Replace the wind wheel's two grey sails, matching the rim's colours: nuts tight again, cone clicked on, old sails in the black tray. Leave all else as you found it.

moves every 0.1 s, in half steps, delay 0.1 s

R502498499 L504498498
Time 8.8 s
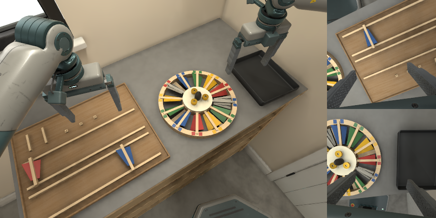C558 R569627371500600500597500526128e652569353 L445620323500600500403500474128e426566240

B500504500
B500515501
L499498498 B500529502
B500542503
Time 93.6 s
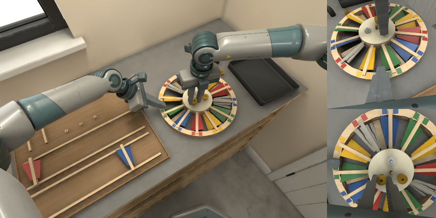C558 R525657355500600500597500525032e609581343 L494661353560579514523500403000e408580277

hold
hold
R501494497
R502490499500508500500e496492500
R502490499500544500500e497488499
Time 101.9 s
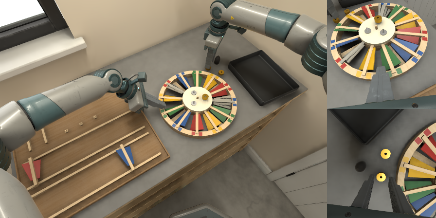C558 R547659409500600500452500412036e603583344 L494661353560579514523500403000e408580277

R487466434498586501500
R485482424498598501500
R484492422498604501500
R483498420498606501497
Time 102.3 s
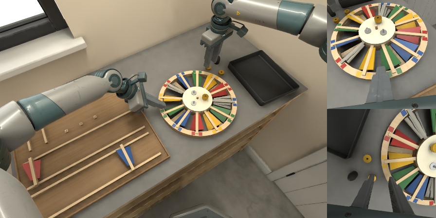C558 R545651397500600501414500448036e611575342 L494661353560579514523500403000e408580277

R483498420498608501500e519474494
R483500420498608501500e513470494
R483498420498610501500e510468493
R482500418498610501500e504470494
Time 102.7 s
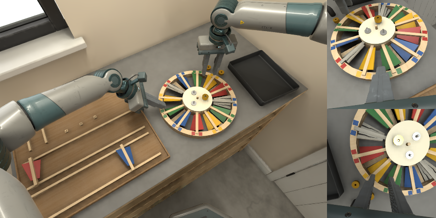C558 R542651385500600501400500503033e615570341 L494661353560579514523500403000e408580277

R482498418498612501500e502474495
R481498417498612501500
R482498418498608501500
R486500432498590501500
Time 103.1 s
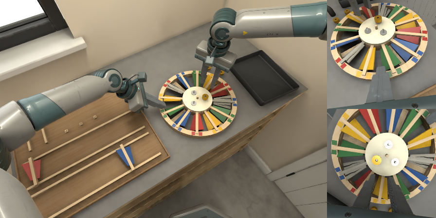C558 R538651369499600501430499571033e617564340 L494661353560579514523500403000e408580277

R491498449497568499500
R494500470497540499500
R498498486
R500498496500506500500
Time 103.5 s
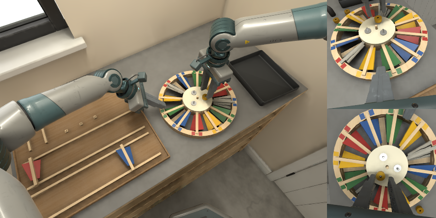C558 R537651361500600500461500592033e616562339 L494661353560579514523500403000e408580277

R502498499
hold
hold
R500514500
R500528500
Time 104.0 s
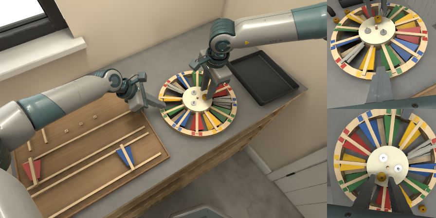C558 R537651361500600500463500593033e616561339 L494661353560579514523500403000e408580277

R500536500
R500530500
R500520500
R502508499500500500467
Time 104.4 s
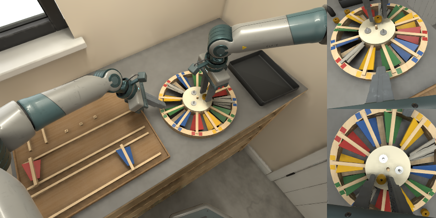C558 R536657361500600500463500593033e615565340 L494661353560579514523500403000e408580277

hold
hold
hold
R500498500500492500500
R500498500500454500500
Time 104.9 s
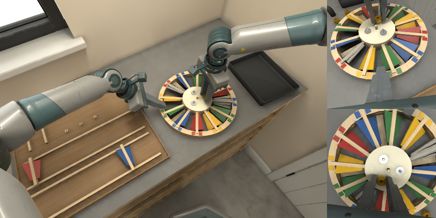C558 R536658361500600500463500593025e615565340 L494661353560579514523500403000e408580277

R500498500500408500500e501510502
R500498500500376500500
R500498500500366500500
R500498500500364500500
